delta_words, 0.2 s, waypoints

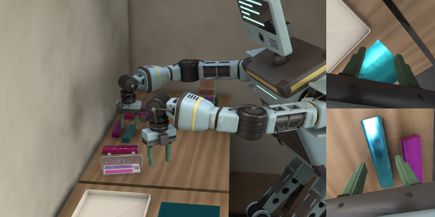R -158 896 2053, 1 100 1, -98 1 18, 55. L -14 791 1510, 1 100 -1, 90 -1 44, 55. Base. Camera 950, 0 37 93, 100 0 0

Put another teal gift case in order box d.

R down 15 L right 0
